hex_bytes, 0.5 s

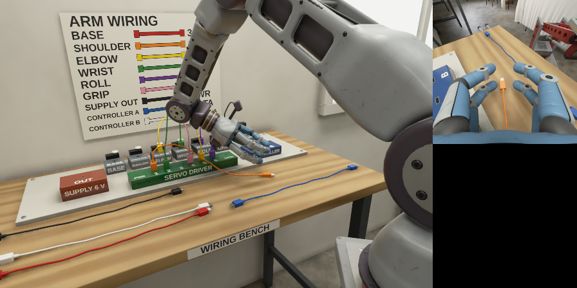R 114 295 756, 84 52 -14, -16 -1 -99, 29, tips 18 -23 147, 18 23 147, -18 23 147, -18 -22 147. Camera 376, -1 34 94, 100 4 0

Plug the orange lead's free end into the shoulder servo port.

7C07E086F8678167BCCEE8008347ED8007C57ED8007BD7EE80084A7ED
